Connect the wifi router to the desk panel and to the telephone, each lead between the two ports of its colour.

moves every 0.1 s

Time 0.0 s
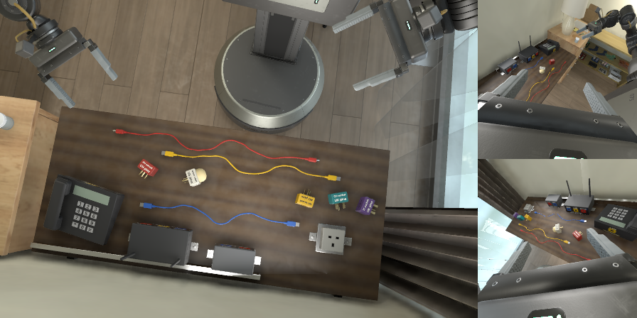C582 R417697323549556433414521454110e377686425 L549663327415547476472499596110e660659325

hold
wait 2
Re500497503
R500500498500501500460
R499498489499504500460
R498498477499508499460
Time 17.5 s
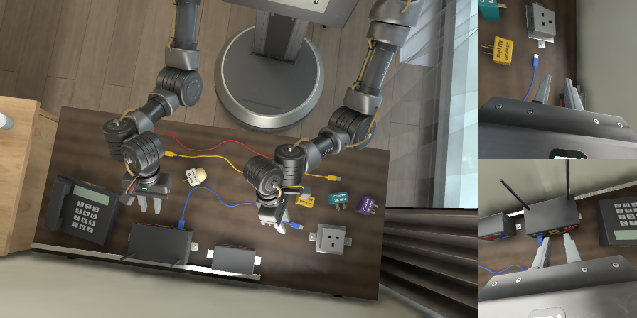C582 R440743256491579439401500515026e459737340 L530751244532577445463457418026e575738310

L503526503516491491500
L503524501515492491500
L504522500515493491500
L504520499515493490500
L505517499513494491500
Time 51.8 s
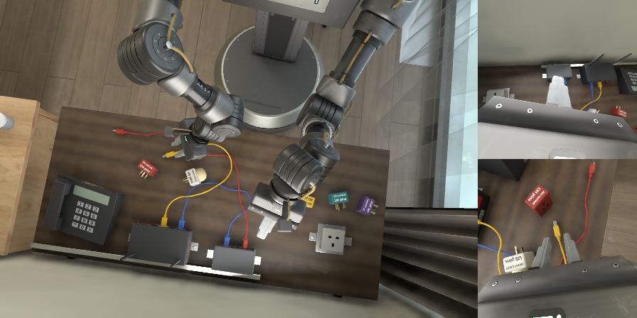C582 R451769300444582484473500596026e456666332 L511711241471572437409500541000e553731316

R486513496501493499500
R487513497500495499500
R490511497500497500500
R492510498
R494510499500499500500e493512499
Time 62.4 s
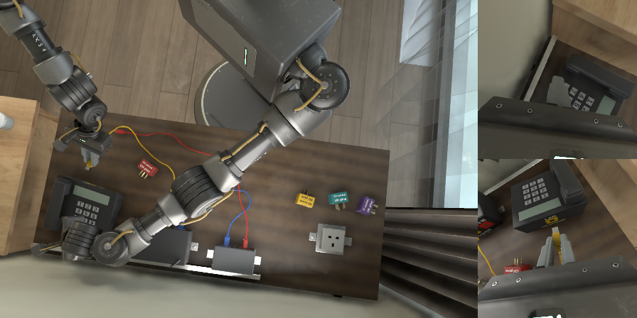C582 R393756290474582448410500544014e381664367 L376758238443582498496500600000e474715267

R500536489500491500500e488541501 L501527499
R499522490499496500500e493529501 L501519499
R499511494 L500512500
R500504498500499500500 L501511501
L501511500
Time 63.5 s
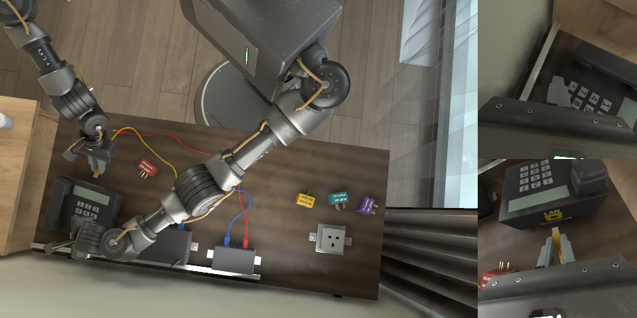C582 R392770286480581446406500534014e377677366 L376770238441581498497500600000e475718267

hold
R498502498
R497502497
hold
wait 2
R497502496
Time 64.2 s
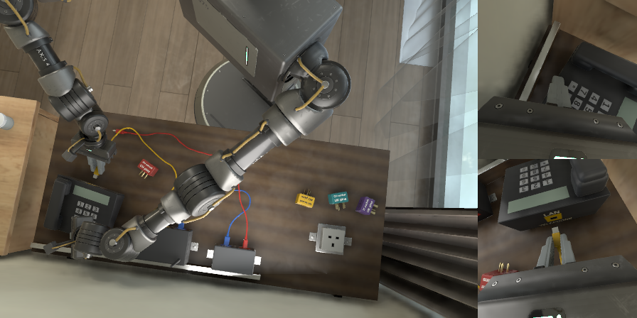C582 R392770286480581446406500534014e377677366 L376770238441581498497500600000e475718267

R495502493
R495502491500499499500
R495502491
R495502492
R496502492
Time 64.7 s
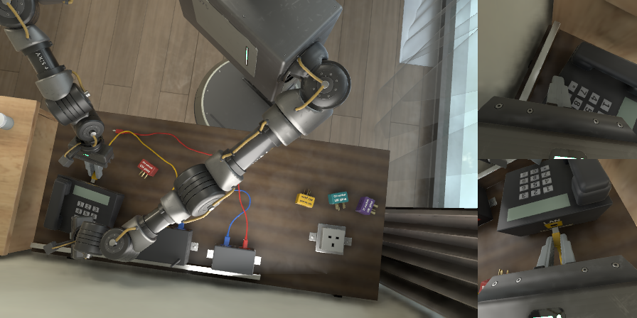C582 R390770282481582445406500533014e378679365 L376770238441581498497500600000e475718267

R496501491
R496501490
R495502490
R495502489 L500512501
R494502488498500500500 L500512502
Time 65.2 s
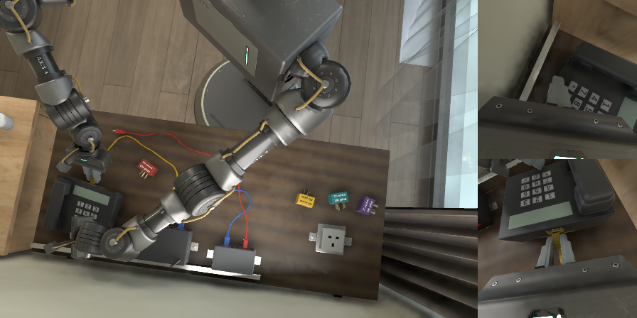C582 R389770278481582446405500533014e379679363 L376770238441581498496500600000e475718267

R494502487 L501512504
R494501489498501501500
L500512504e497498502
R495502492 L500512503e496492501
R497502495499500500500 L500512502
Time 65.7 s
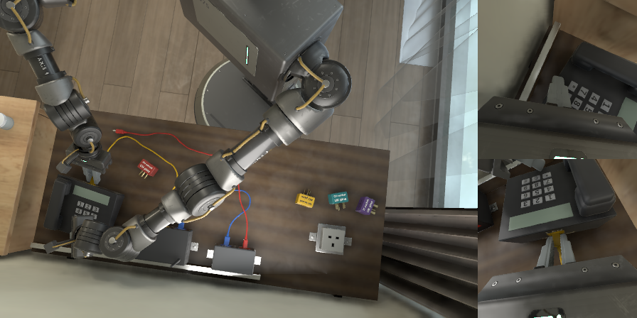C582 R389770278481582445405500533014e379680363 L376770238441581497496501600000e475718267

R498502497 L500512501
R498502500500501500500 L500512501
hold
hold
L500512500
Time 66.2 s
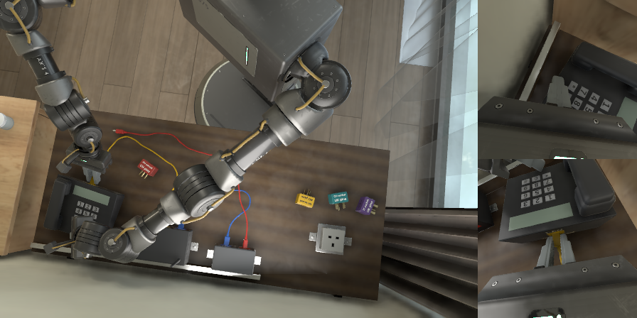C582 R389770278481581445406500533014e379680363 L376770238441581498496500600000e474716267

hold
hold
R498502500
hold
hold
R498502500501500500512
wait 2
R498502500
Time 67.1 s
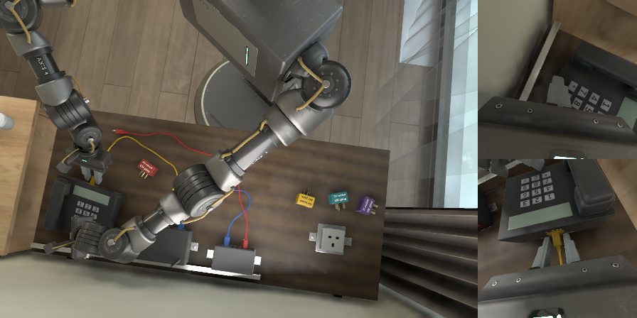C582 R389770279481582445406500533026e379679363 L376770238441581498497500600000e474716267

R498502499500500499500
hold
R500498502 L501507502
R503491507 L503497503
R506485513500502500500 L509483506
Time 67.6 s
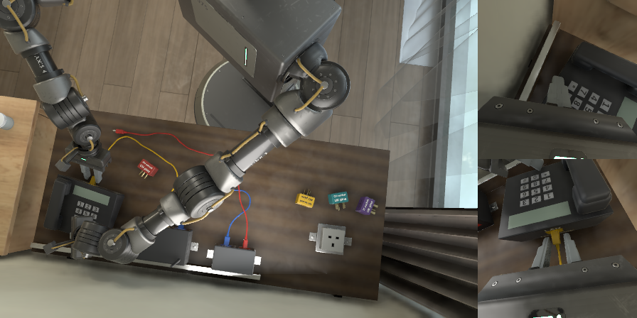C582 R389769280482582446406501533026e378678365 L376770238442581498497500600000e475717267

R510480518500506500500e502479503 L520466508500498499500
R512481520500511500500 L531457507500496500540
R512485518500516500500 L538458504500495501540
R509491513501515500500 L533463499499495502540e515502485
R506496509501511500500 L524477498499496501540e521484472
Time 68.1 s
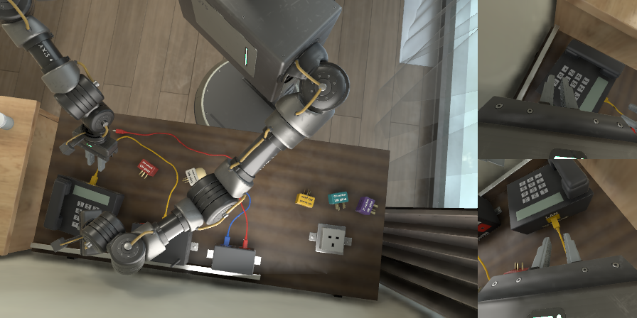C582 R394761289471582450414501551026e381669363 L390751241441580494490500600020e483725261

R504498506500508500500 L519486500500498499530e523476468
R504498506500506500500 L518491501501499499500e521478473
R504498505501506500500 L516490501501499499500e519481478
R504497505501506500500 L515489500501498500500e518482481
R505497507500508500500 L520486500501498500500e522479479
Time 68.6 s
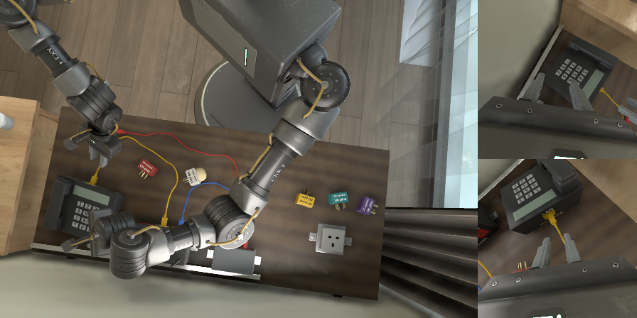C582 R396760291466582454420501560026e385667359 L398746241442581492487501599050e493715248

R509496512500512500500 L532478501500497501500e533470472
R512496516500516500500 L544472502500495501500e542462469
R514496517500518501500 L551471501500495500500e546462472
R515497518500519501500e533486475 L552471500501495500500e546461477
R514499518501519500500e537482476 L550473500501495500500e546462482
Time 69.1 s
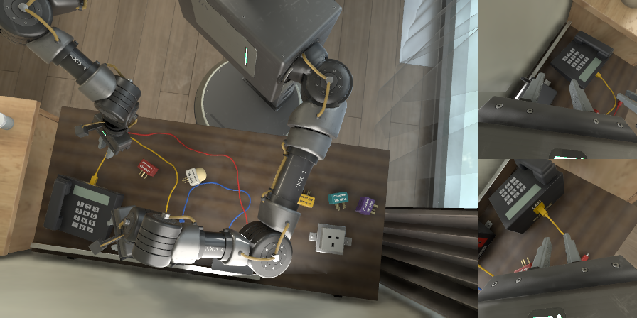C582 R403758299454582465441501580026e396662349 L420732241441580487478500598050e514697234

R513500518501519500500e538483478 L550473501500494501500e546462486
R514502518500519500500e536488480 L551473501500494501500e548460490
R514504519500519500500e532494482 L551473500500495500500e550458494
R514505518500519500500e530497484 L549475499500495500500e550459499
R512508518500519500500e528499486 L543479500500496501500e546464503
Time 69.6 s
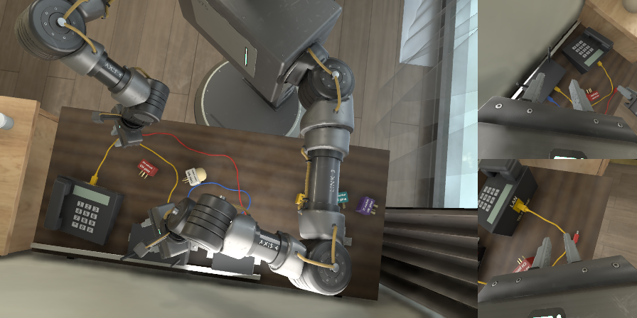C582 R410759308445582482471501596026e414656339 L446719240442579480468500595050e539677229

R511511518500519500500e522506487 L532484500500497501500e536473504
R507513516501518500500e512512489 L520490500500498500500e523481504
R503517513501518499500e505516491 L509495500e512488503
R498516509500515499500 L502498500e505493502
R496512506500511500500
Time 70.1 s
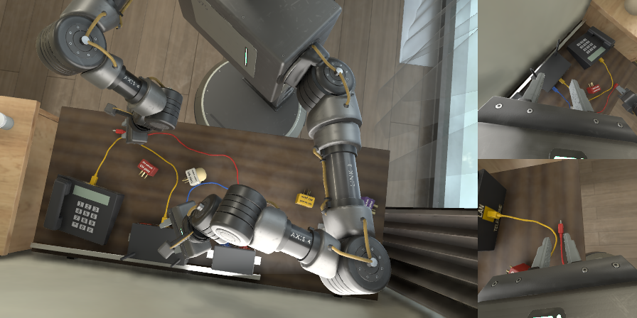C582 R413765315443582499500500600026e420662334 L457714240442579478465500594050e550668230

R496507503500507500500
R498504501
R500501500500501500500
R500500500
R500500500
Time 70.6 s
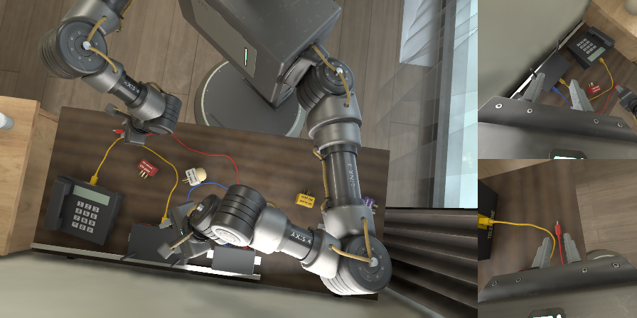C582 R412768316443582505509501600026e419664333 L456714240442579478465500594050e551667230

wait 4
R501499501
R502498501
hold
hold
hold
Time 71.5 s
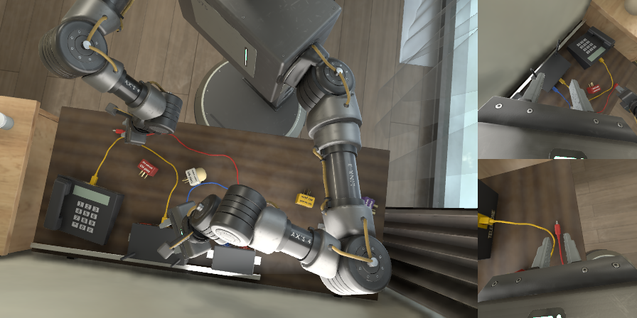C582 R412768317443582504509501600026e420664333 L456714240442579478465500594050e550667230

R492503501500502500500
R483506502500504500500
R476509503500505500500
R474511503501505500500
R480512503
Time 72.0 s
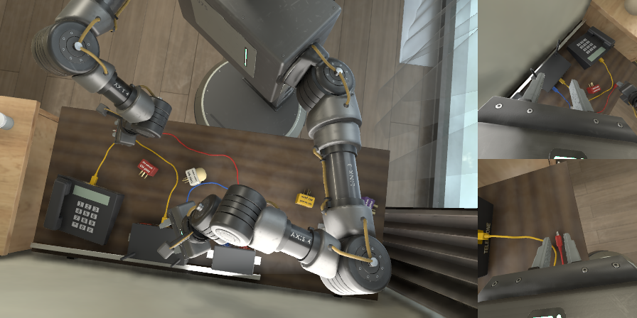C582 R404771318443582509515500599026e414667335 L456714240442579478465500594050e550667230

R489513502500502500500
R496513501
R499513500
R504509500
R508504499
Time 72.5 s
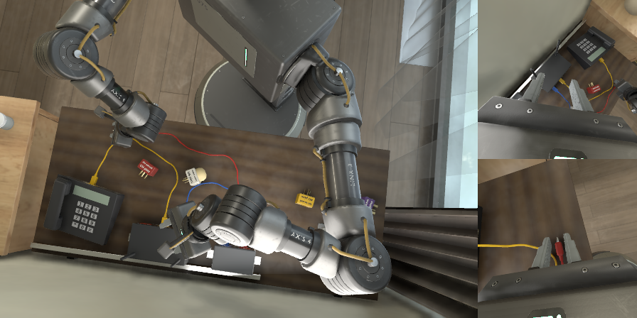C582 R401777318444582510517500599026e412673335 L457714240442579478465500594050e551667230

R511501498
R512500498
R508500499
hold
hold
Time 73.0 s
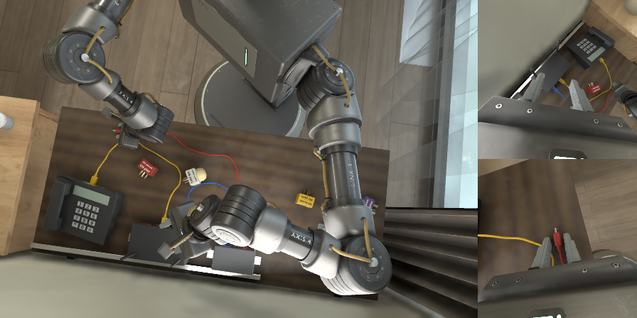C582 R405778317444582510517500599026e415674333 L457714240442579478465500594050e550667230

R500500501500500500474
hold
R500500500
hold
R500499500
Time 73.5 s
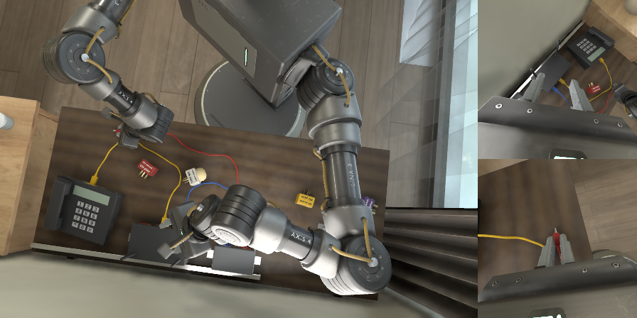C582 R405778318444582510517500599012e415674333 L457714240442579478465500594050e550667230

R500490500500499500500
R500480499500496500500
R501472496500491500500e501471507
R502467494500485500500
R504465490500482500500
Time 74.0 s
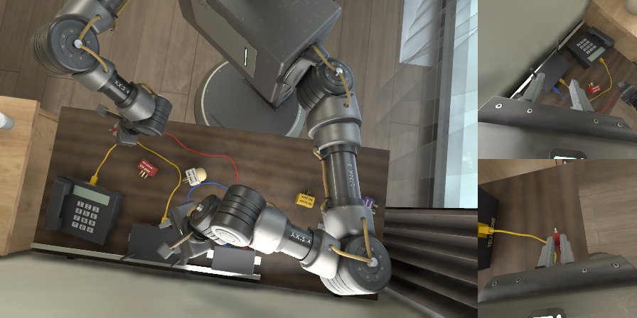C582 R406767316443582502504500600012e415663336 L456714240442579478465500594050e550667230

R506464487500481500500
R508466483500481500500
R509468480500481500500
R512471476500480500500
R514475472500480500500e504479510
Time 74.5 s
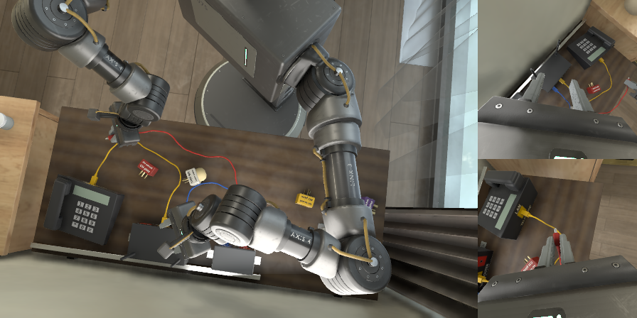C582 R410750306445582483469500595012e416648342 L456714240442579478465500594050e551667230

R515481469500481500500e505485506
R517485466500481500500e504491503
R518491464500480500500e502498500
R518497463499480499500e500503498
R517503464499480499500
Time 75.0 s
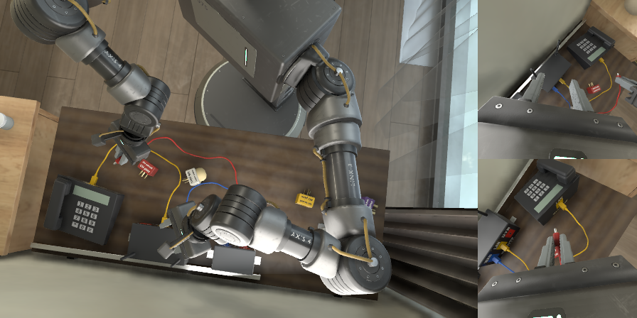C582 R419743289455582465438500579012e418644343 L457714240442579478465500594050e550667230

R517507465500480500500
R516512465500480500500e490523493
R515516466499480500500e486528493
R513521468499481499500
R512524470499481500500
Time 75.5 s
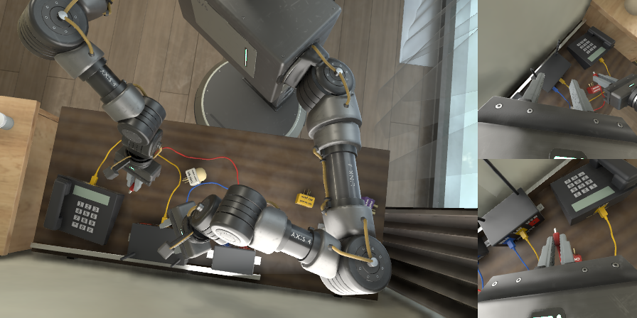C582 R426749272468582453417499555012e414655340 L457714240442579478465500594050e551668230

R511527473500480500500e484534495
R509529476500480500500e481538497
R506532479500481499500e484536498
R504531483499482499500e487532499
R503526488499488499500e488532500
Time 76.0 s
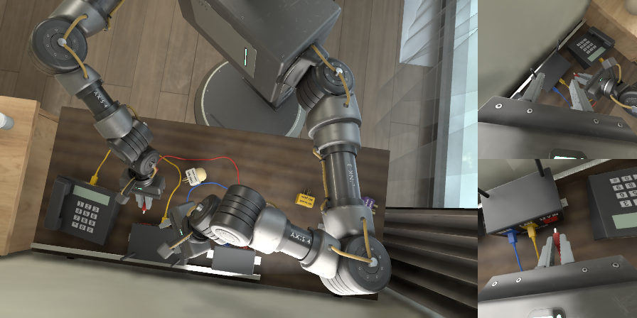C582 R430765258488582444402500521012e408672337 L456714240442579478465500594050e551667230

R501520493500494500500e493524500
R500513497e498515499
R500506499500499500500
hold
hold
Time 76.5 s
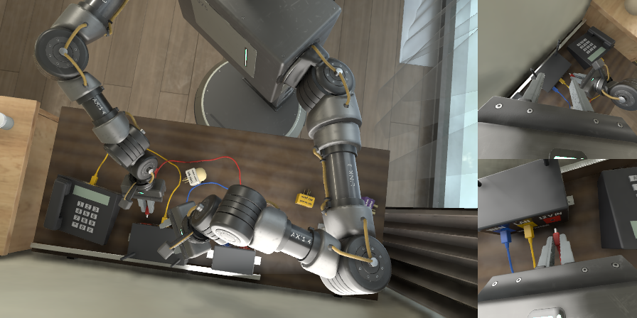C582 R431770256491582444401500515012e406679337 L456714240442579478465500594050e551668230

hold
R501500495
R501500490
R501500490
R500500492
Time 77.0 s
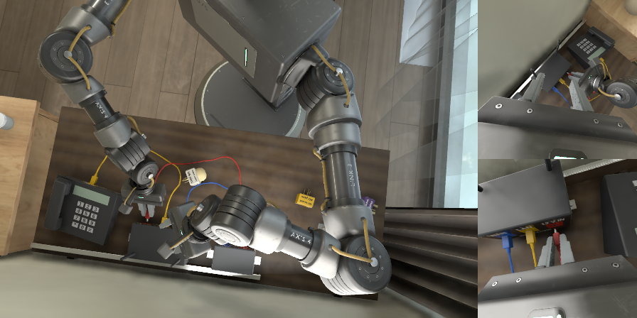C582 R431770252491582444401500515012e408680336 L457714240442579478465500594050e550668230

R499500493
R499499493
R499499492499500500500
R499499490e501507499
R498500488497500500500e499510499
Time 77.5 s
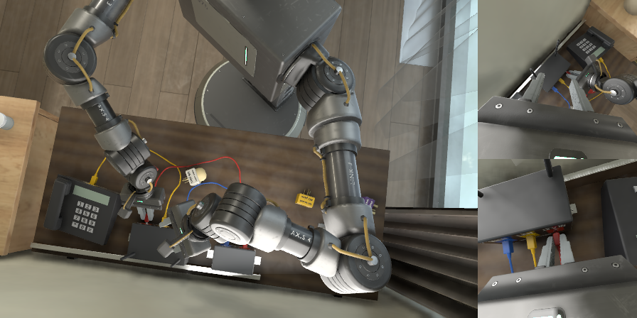C582 R430770250491582444401500515012e409682335 L456714240442579478465500594050e550668230

R498500487e498511500
R499500487
L501502497
R500500494
R501500498499500500500
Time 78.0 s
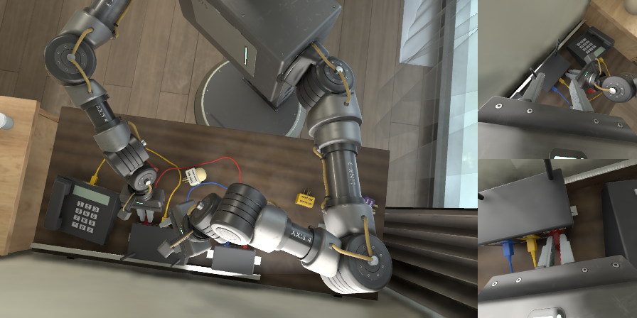C582 R430770249491582443401500515012e409684335 L457714240442579478465500594050e551668230

R501500500
R501500502500500500500 L500500500
R501500503 L499499501
hold
hold
hold
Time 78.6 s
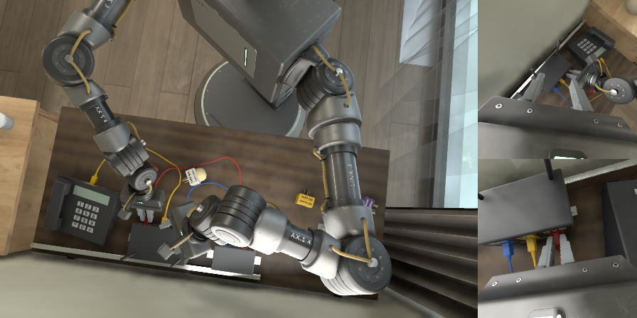C582 R430770249491582443401500515012e408684335 L456714240442579478465500594050e551667230

R500499501500500500500 B500500500
hold
hold
hold
R500500500
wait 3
R500500501500500500514
hold
hold
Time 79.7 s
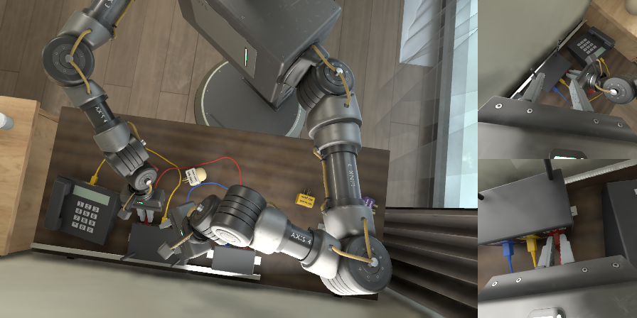C582 R430770249491582443401500515016e408684335 L457714240442579478465500594050e551667230

hold
R500498501
R501492506
R502484513
R503474521
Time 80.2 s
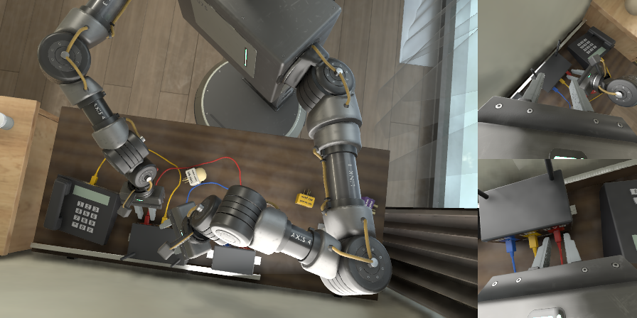C582 R431767251491582443401500515026e406681337 L457714240442579478465500594050e551667230

R503468526501500499540
R504463529501500499540
R504462531500500500540
R504464531500500500540
R504468529501500500540e494468516
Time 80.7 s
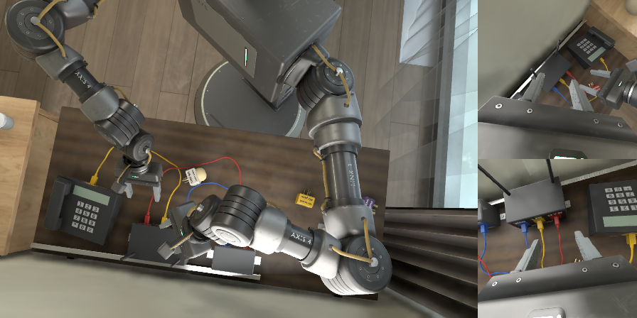C582 R433751265491582443401500515067e399665345 L457714240442579478465500594050e551667230

R503475522501500500536
R502484515
R501492507
hold
hold
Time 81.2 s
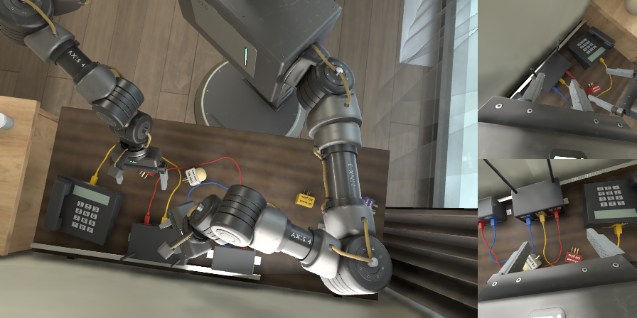C582 R434741273491582443401500515110e398658349 L457714240442579478465500594050e551667230

hold
hold
R501500501
hold
hold
hold
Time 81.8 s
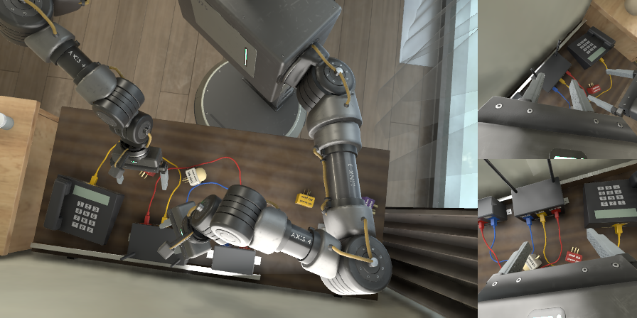C582 R434741273491582444401500515110e398658349 L457714240442579478465500594050e551667230

hold
hold
hold
hold
hold
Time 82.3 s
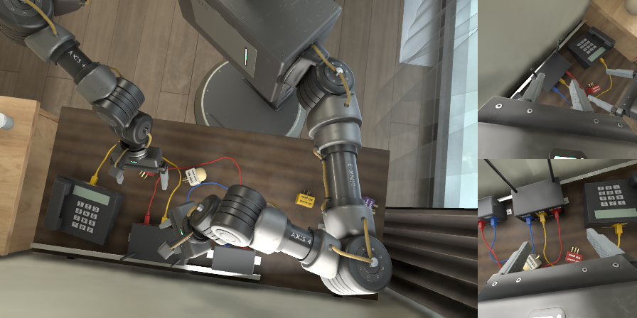C582 R434741273491582444401500515110e398658349 L457714240442579478465500594050e551667230

done
